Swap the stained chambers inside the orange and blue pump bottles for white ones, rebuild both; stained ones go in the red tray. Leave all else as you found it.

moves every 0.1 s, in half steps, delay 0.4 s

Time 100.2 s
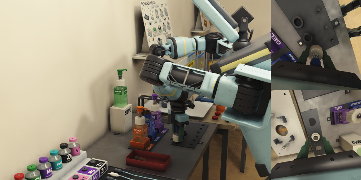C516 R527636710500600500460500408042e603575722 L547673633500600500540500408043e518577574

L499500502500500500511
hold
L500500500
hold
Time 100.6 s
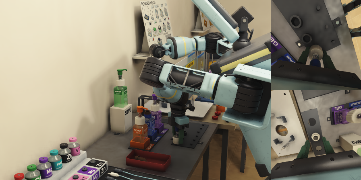C516 R527636710500600500460500408042e603575722 L547675633500600500540500408043e518578574

L500492500
L500480500
L500460500e500472491
L500436500e502454487
L500414500500502500500e502446479
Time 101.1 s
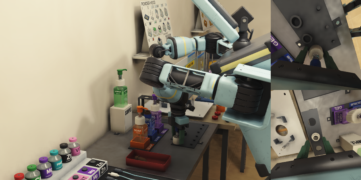C516 R527636710500600500460499408042e603575722 L547675633500600500540500408054e518578574

L497402501499504502500e504442478
L487408505499510506500
L476434508499520515500
L466452514499526520500
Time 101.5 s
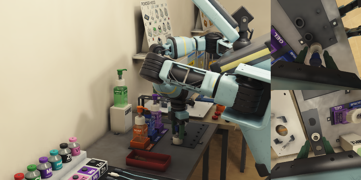C516 R527636710500600500460499408042e603575722 L546667633499600500540501408054e518572573

L464462518500528522500
L464464518500530522500
L462466517500530522500
L462472517500530522500e514474503
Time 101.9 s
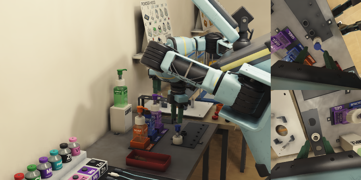C516 R527636710500600500460500408042e603575722 L544649634494600500532502405054e519561569

L459474520500530522500
L458480522500528522496
L455484523500528522500
L455490523502530523496
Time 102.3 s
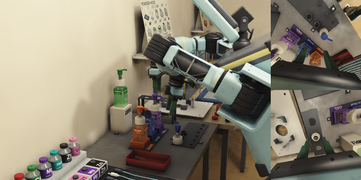C516 R527636710500600500460500408042e603575722 L536641637478598503510505401054e522556569

L453494523502530523500
L454498524501528521497e504496504
L457500523499526520500
L466500519501520516500
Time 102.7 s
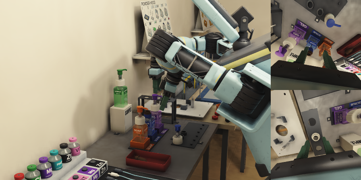C516 R527636710500600500460500408042e603575722 L527636642464593509488505401050e524553570

L479502512501514512500
L488500507
hold
L499500502500500500500
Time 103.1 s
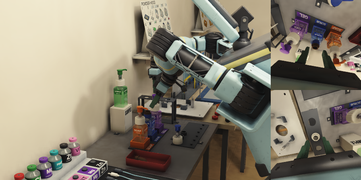C516 R527636710500600500460499408042e603575722 L517635647453586518466502406044e525552571

L500502500
hold
R500504500500500500497 L498502499501500503497
R500510500 L498504499502500505500
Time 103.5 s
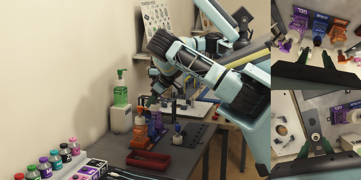C516 R527636710500600500460500408042e603575722 L514635649450584522460500408044e524553571

R500522500500500500494 L497508501505500509494
R502534501 L493514501508500515500
R502536501 L490520502510500521495
R500528500 L487526503509500522500e512510526
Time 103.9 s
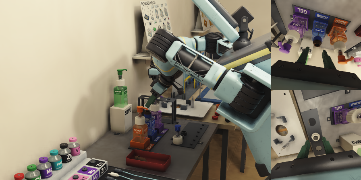C516 R527637710500600500460499408039e603575722 L514636649449583522460500408043e524553571

R500514500 L491526505507500517500e510514525
R500506500 L492524503504500511500e504512515
L496518500
L497508501502500501500
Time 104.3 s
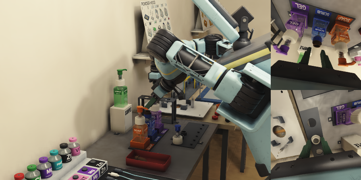C516 R527643710500600499460499408033e603578723 L512638649441576526460500408032e525554573

hold
hold
hold
R500500500500500500488 L500500500500500500489
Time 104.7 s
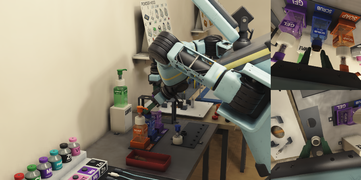C516 R527645710500600500460499408033e602579723 L511643649434570528460500408032e527556577

hold
hold
hold
hold
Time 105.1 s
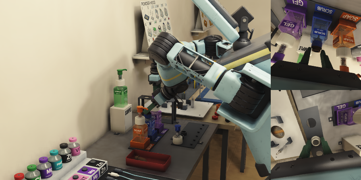C516 R527645710500600500460499408033e602579723 L511644650434570529460500408031e526557577

hold
R500490500 L500488500
R500478500 L500472500
R500458500 L500448500
R500442500 L501428498e512454477
R500424500 L500414500e505458467
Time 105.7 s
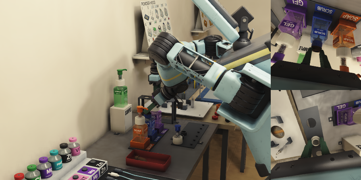C516 R527645710500600500460500408026e602579723 L511644650434570529460500408026e526557577

R500412500 L500406500e495470460
R498408499 L500404500
R497406496 L501408494498500499500
R495414487e493458483 L512438470495500488500e486486453
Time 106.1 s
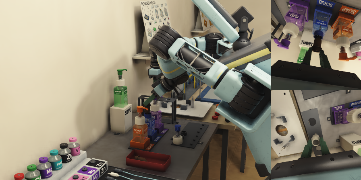C516 R527635710500600500460499408026e603576723 L511631649434570529460500408026e527550573

R492420471 L522470446489500477500e470502438
R485436445 L521500430486502471500
R482450429 L514516427485500468500
R479458420 L500526428486500466500
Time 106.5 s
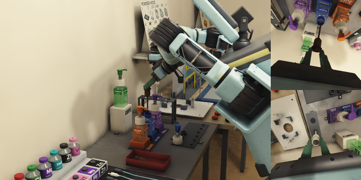C516 R527615709500600499460499408026e603568721 L511612648435571528460500408026e528543565

R480462419 L485532430486500466500
R479468416 L475534429486500466500
R481474412e466474461 L469536431486500466500e475534443
R484484412e467474459 L470538434485500468500
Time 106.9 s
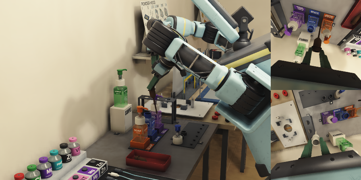C516 R524602697500600500460500408026e599561716 L515612634453586521460500408026e522544552

R486494411 L472542435485500468500
R484508410 L474548436485498468500
R483520413 L475554438485498468500
R482540424 L478562440483500467500
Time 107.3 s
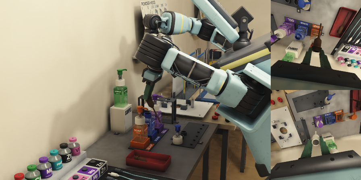C516 R520595679500600500460500408026e591556708 L510619619476596511460501409026e515552538

R482556437 L482566442485500468500
R483562454 L483564449486500471500e488546488
R485558463 L485556454488500474500e491538491
R490542475 L488540465492500480500e494528495
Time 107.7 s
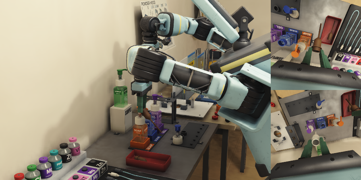C516 R517598660500600500460500408026e584553700 L505630605500600500460500408026e511561530

R495524484 L493524479495500488500
R498510495 L498512490
L500502500498500499500
R500500500
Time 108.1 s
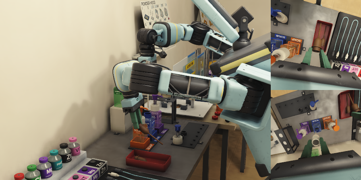C516 R513610650500600500460500408026e577558695 L501643594521597491460500408026e508572526

hold
R500502500 L500502500
R500514500 L500510500499500497500
R500530500e497506501 L500522500497500492500
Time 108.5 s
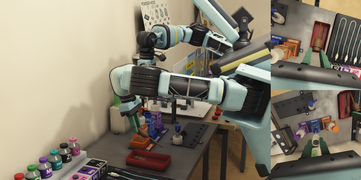C516 R513612649500600500460500408026e576560694 L501645593525596489460500408026e508574526

R497558501 L500542500494500486500
R497580501 L500560500492500480500
R500590500 L501574498489500477500
R500584500 L500578500489500477500
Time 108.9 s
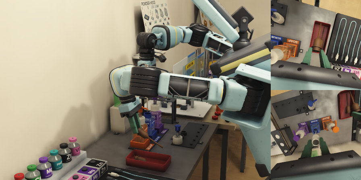C516 R513615649500600499460499408026e575560694 L501646593527596488460500408026e507575527

R502570501 L502568501493500483500e500550536
R502556501 L502554501496500489500e503534526
R500542500 L500538500e502524514
R501532498 L501528498499500497500e502516510
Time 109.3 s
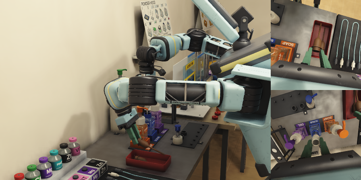C516 R512631649500600500460500408026e574567695 L501660593541589482460500408026e506584533

R500520500 L501514498
R500504500500500500510 L500504500500500500510
L500500500500500500505
hold
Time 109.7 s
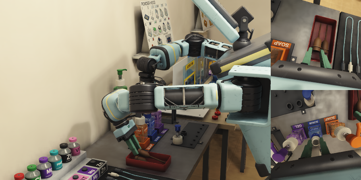C516 R512643649500600499460499408026e572573696 L501670593547586480460500408026e506593539

hold
hold
hold
R500488500 L499488502501500503500
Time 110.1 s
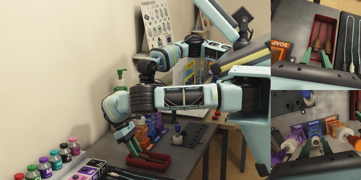C516 R512644649500600499460500408036e572574696 L501671592548585480460500408031e506594540

R500472500 L496472503502500505500
R500446500 L496446504503500508500
R499426502500500500504 L500426504505498513505
R506410510e517450502 L518426509505488518500
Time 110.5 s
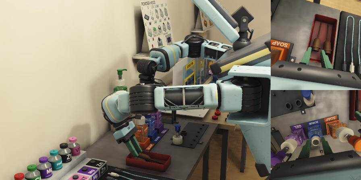C516 R512644649500600499460500408036e572574696 L501671592548586480460500408031e506594540

R516410521500500500513e526448511 L542438514505478521506
R536434545 L559458516505472522500e506446461
R554468567500500500514 L564476514505472522505e507452472
R565484581 L567482518504470520500
